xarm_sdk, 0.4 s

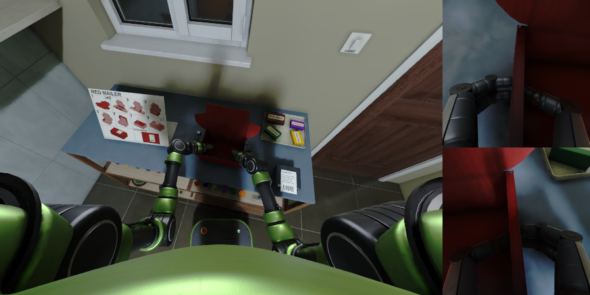R 542 -125 21, 65 -18 -74, -25 -97 1, 5, tips 0 -10 127, 12 12 130, -12 12 130. L 597 105 23, 66 -19 -73, -25 -97 3, 5, tips 0 9 128, 12 -12 130, -12 -12 130. Base. Camera 100 1 833, 50 0 -87, 1 -100 0
right.set_servo_cartesian([542.2, -125.5, 21.3, 179.4, -42.3, -14.3])
right.set_gripper_position(31)
right.move_thumb(0.0, -9.9, 127.4)
right.move_index(11.5, 11.6, 129.6)
right.move_middle(-11.5, 11.9, 130.2)
left.set_servo_cartesian([597.1, 104.9, 23.3, 177.9, -43.0, -12.9])
left.set_gripper_position(31)
left.move_thumb(0.0, 9.4, 127.5)
left.move_index(11.5, -12.3, 130.1)
left.move_middle(-11.5, -12.3, 130.3)
base.move(0.0, 0.0, 0.0)

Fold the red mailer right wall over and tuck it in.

right.set_servo_cartesian([542.2, -125.5, 20.3, 179.4, -42.6, -15.5])
right.set_gripper_position(0)
right.move_thumb(0.0, -4.6, 123.9)
right.move_index(11.5, 5.0, 126.5)
right.move_middle(-11.5, 5.1, 126.9)
left.set_servo_cartesian([603.1, 101.8, 22.5, 177.8, -43.3, -14.5])
left.set_gripper_position(0)
left.move_thumb(0.0, 4.0, 123.9)
left.move_index(11.5, -4.5, 126.3)
left.move_middle(-11.5, -4.6, 126.5)
